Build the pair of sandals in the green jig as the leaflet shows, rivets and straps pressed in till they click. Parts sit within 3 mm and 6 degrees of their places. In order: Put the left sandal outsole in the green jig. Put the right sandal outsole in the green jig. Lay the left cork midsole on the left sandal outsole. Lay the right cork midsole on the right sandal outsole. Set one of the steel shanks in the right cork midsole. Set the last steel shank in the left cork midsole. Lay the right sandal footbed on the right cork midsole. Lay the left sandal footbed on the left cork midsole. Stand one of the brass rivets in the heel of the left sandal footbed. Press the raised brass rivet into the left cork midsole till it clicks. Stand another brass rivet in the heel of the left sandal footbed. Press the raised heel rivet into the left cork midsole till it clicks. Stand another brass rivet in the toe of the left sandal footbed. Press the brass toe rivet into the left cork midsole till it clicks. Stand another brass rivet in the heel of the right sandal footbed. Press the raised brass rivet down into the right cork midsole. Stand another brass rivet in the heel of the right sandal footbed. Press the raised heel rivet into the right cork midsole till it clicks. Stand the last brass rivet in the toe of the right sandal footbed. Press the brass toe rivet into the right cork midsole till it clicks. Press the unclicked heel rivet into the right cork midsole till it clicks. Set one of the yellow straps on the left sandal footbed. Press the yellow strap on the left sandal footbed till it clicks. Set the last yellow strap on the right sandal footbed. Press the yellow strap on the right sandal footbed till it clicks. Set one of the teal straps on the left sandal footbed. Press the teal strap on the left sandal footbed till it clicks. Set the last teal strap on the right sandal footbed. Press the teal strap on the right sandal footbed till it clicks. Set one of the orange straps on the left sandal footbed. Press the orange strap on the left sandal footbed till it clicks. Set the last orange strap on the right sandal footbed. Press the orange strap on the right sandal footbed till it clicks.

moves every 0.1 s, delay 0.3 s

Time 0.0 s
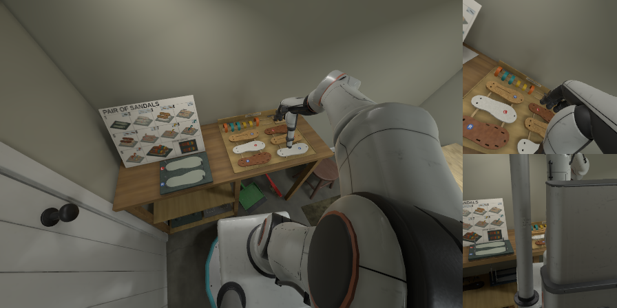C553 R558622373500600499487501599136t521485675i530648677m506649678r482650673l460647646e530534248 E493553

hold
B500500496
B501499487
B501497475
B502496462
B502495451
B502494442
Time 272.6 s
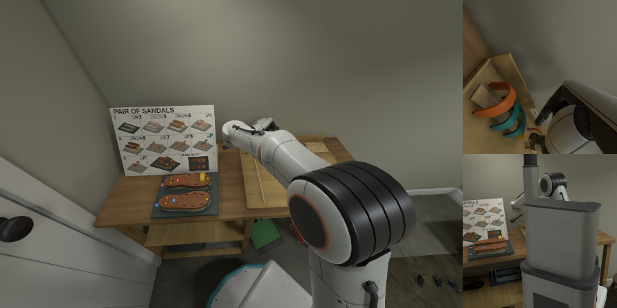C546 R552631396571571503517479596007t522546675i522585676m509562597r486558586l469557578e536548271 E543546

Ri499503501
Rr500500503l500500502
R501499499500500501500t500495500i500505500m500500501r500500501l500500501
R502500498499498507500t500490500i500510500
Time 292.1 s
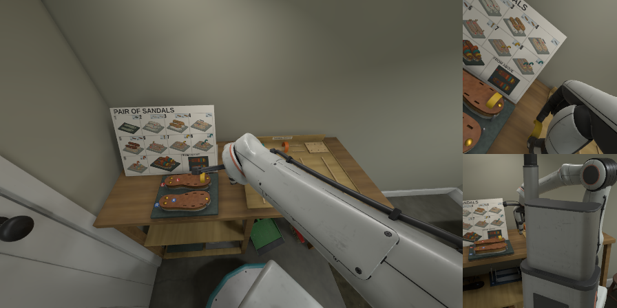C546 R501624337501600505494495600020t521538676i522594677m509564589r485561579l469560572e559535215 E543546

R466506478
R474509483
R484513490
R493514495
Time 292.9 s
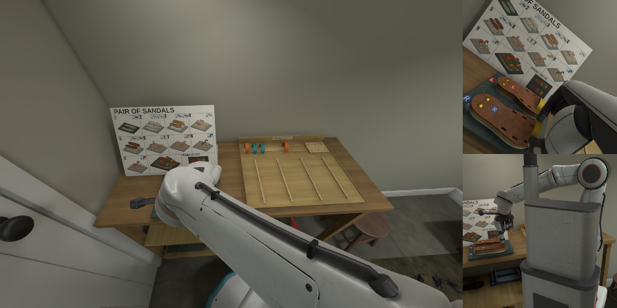C546 R475630320501600504493496600020t521538676i522594677m509564589r485561579l469560572e557534222 E543546

hold
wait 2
R502499500
hold
R501499500
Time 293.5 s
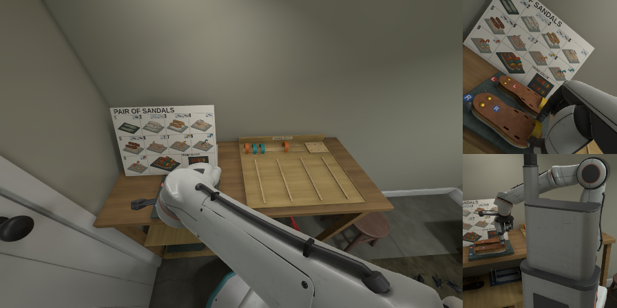C546 R475630320500600504494496600020t521538676i522594677m509564589r485561579l469560572e557534222 E543546

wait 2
R501502500
R501504500
R501504500
R501504499
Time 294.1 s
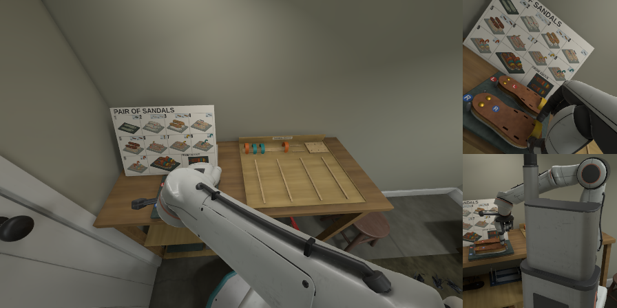C546 R475630321500600504494496600020t521538676i522594677m509564589r485561579l469560572e557534222 E543546

R501504499
R501504500
hold
hold
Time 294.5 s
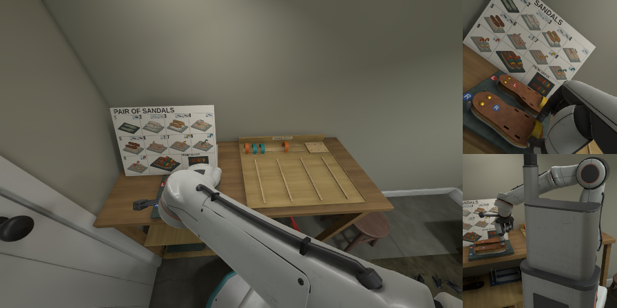C546 R475632320500600504494496600020t521538676i522594677m509564589r485561579l469560572e557534223 E543546

hold
Rt501512497i502489497
Rt500504499i500496499
Rt500499500i500501500
Rt500499500i500501500
Rt500498500i500502500
Rt500498500i500502500
Rt500498500i500502500
Ri500501500
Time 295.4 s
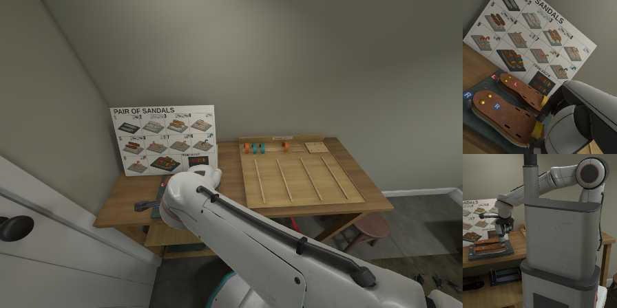C546 R475633321500600504494496600023t521536676i522597677m509564589r485561579l469560572e556534223 E543546

Rt500498500m500499505r500498503l501498503
R501495499499500500500i500501500m500497510r500499505l500498504
R501490500m500497511r501497510l500497508
R501487500499500501500i500502500m499499510l500499504
R501489500498500501500m500500503r500500505
R501492500499500500500m500500503r500500503l501500502
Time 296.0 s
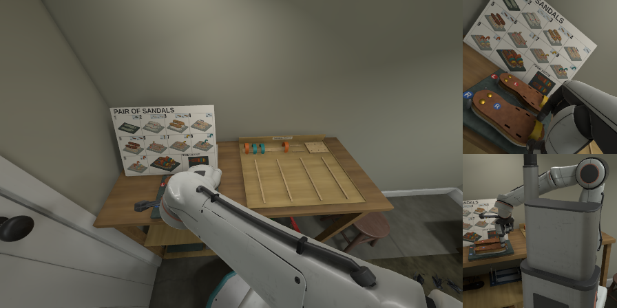C546 R475632320500600503494497600026t521533676i522598677m509563593r485559582l469558575e557534223 E543546

Rm500500503r500500503
Rr500500503
Rm500501503r500499502l500500502
Rt500502500r500499502l501499504
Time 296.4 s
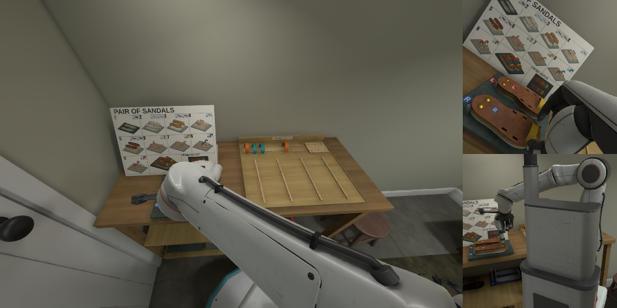C546 R475628321500600501494499600026t521533676i522601678m509561602r486558590l469557580e557534222 E543546

Rt500508500i499494500
Rt500511500i500490500l501499502
Rt500510500i500490500
Rt500510500i501489500
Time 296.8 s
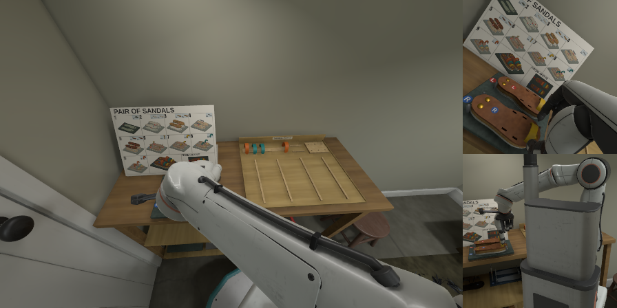C546 R475628321500600501494499600026t521534676i522601678m509562605r486557594l470556584e557534222 E543546

Rt500498500i500499500
Rt501510497i501490497m500500498r500500498l500500498
Rt500500501i500499500m499500500r499500500l501500500
Rt500502501i500499501l500500501
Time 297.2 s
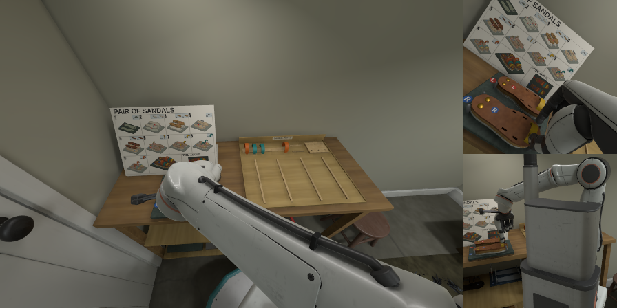C546 R475628321500600501494499600007t521547676i522588678m509562606r486557594l470555585e557534222 E543546

Rt499499502i499502502r500500501l500500501
Rt500502500i500497501
Rt501515496i502487496m500500498r500501498l500500498
Rt503530489i505471489m501500495r500500496l501500496
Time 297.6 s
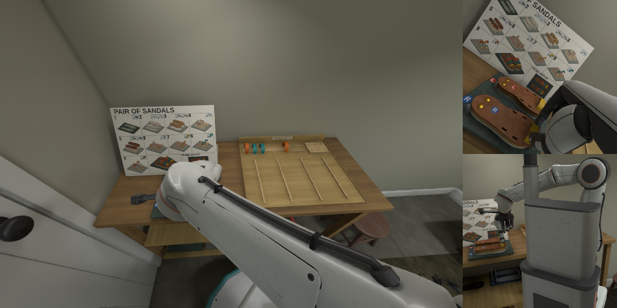C546 R475628321500600501494499600005t521548677i522587678m509562605r486557594l470555585e557534222 E543546

Rt500498500i500501500m500500501r500500501l501500500
Rm500500502r500500502
Ri498508503
Rl500500501
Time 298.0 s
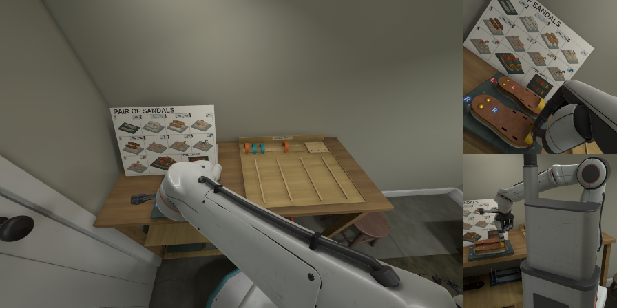C546 R475628321500600501494499600000t522559674i524575675m509562602r486557591l470556582e557534222 E543546

hold
Ri500501500
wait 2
R501502500
R501505500
